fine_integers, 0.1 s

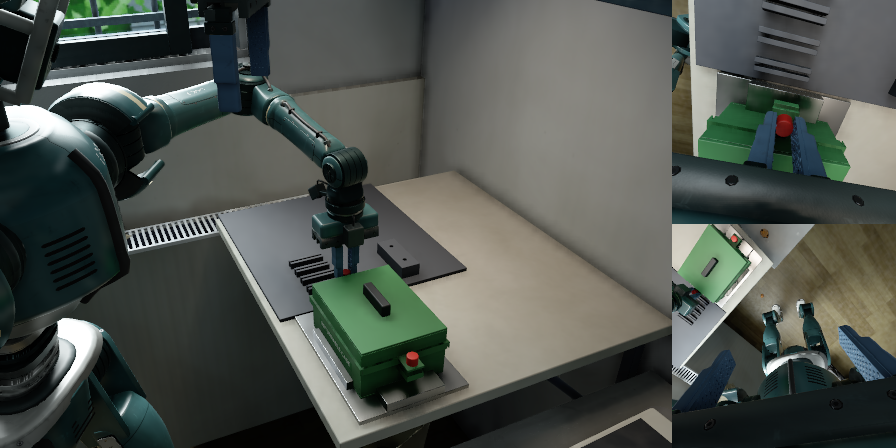R 351 -25 1410, 0 0 -100, 0 -100 0, 110. L 414 312 954, 1 0 -100, 85 52 0, 17. Base. Camera 529 -637 1597, -12 86 -49, 99 13 -1
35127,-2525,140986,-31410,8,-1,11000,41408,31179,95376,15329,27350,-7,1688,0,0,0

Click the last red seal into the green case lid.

35131,-2525,140987,-31409,8,0,11000,41423,31181,94828,15325,27348,2,0,-20,-10,1
